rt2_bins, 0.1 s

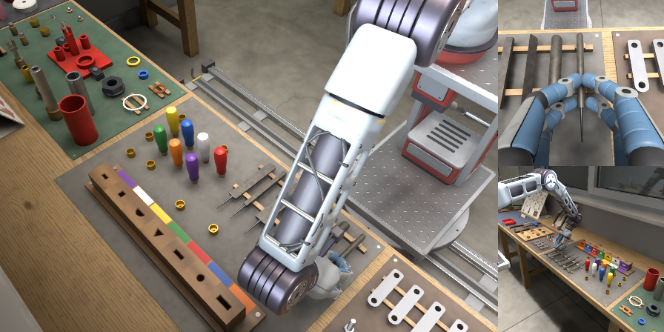R 721 127 32, -64 0 -77, 0 100 0, 0, tips 18 -5 147, 18 8 146, -18 12 147, -18 -12 147. Camera 1086 286 786, -44 -45 -78, -72 69 0

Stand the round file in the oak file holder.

0 128 128 129 128 125 128 255 128 128 128 128 128 128 128 128 128 128 128 128
